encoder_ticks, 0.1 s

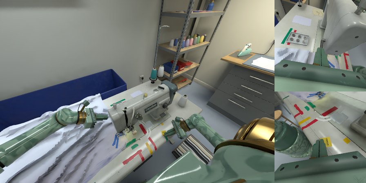R joints -18 31 16 88 112 -90 -72, 285 -352 17, 27 70 -66, 93 -36 0, 2. L joints 66 25 -85 74 -74 47 103, 505 -21 164, 1 -82 -58, -100 -5 5, 0. Torso joints 389. Base. Head -28 42. Camera 123 -39 673, 66 -35 -67, -47 -88 0
1838,2399,2233,3053,3328,1026,1233,2,2794,2331,1076,2890,1209,2578,3215,0,389,0,0,2048,1731,2525

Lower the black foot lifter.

1823,2417,2235,3104,3336,1030,1276,5,2794,2332,1076,2890,1209,2578,3215,5,389,0,0,2048,1731,2525
